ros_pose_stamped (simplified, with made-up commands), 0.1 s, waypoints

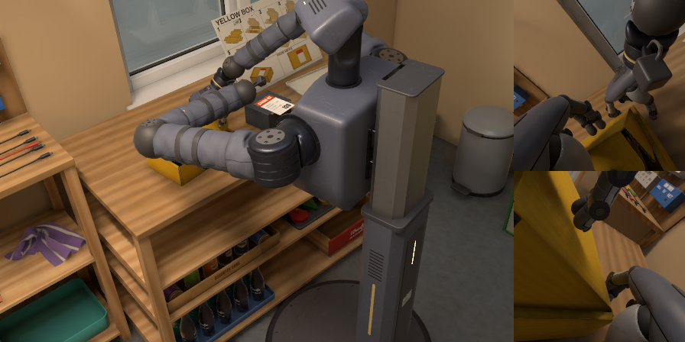R 655 -76 44, 10 13 -99, 49 85 17, 55, tips 14 12 124, 24 82 126, 6 81 125, -10 40 66, -22 39 60. L 542 -30 137, 33 0 -95, -95 2 -33, 53, tips 15 -12 124, 24 -80 125, 6 -79 125, -10 -40 66, -21 -39 60. Base. Camera -571 940 1064, 55 -57 -62, -75 -66 -6
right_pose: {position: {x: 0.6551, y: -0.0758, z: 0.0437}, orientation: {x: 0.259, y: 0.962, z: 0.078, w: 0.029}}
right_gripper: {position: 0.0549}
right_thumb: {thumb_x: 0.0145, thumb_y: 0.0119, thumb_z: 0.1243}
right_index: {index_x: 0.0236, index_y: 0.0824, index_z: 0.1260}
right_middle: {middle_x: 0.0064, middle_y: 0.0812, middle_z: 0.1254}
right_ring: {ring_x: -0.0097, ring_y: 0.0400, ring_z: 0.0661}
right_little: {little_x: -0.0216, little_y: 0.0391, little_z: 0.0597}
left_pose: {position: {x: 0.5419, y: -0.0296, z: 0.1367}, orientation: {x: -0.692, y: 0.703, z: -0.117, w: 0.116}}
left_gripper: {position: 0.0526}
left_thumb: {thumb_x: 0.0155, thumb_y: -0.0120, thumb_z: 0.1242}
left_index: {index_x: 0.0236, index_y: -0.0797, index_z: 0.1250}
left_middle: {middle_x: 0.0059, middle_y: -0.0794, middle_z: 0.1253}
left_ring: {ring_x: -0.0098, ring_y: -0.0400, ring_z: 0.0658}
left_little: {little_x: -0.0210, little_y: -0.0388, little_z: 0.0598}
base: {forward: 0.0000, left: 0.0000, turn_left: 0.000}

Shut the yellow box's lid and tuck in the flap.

right_pose: {position: {x: 0.6553, y: -0.0757, z: 0.0433}, orientation: {x: 0.257, y: 0.963, z: 0.078, w: 0.029}}
right_gripper: {position: 0.0552}
right_thumb: {thumb_x: 0.0143, thumb_y: 0.0124, thumb_z: 0.1244}
right_index: {index_x: 0.0240, index_y: 0.0809, index_z: 0.1251}
right_middle: {middle_x: 0.0063, middle_y: 0.0806, middle_z: 0.1256}
right_ring: {ring_x: -0.0098, ring_y: 0.0400, ring_z: 0.0659}
right_little: {little_x: -0.0211, little_y: 0.0392, little_z: 0.0589}
left_pose: {position: {x: 0.5505, y: -0.0292, z: 0.1305}, orientation: {x: -0.694, y: 0.706, z: -0.103, w: 0.098}}
left_gripper: {position: 0.0361}
left_thumb: {thumb_x: 0.0155, thumb_y: -0.0190, thumb_z: 0.1242}
left_middle: {middle_x: 0.0069, middle_y: -0.0796, middle_z: 0.1253}
left_ring: {ring_x: -0.0099, ring_y: -0.0400, ring_z: 0.0653}
left_little: {little_x: -0.0210, little_y: -0.0392, little_z: 0.0595}
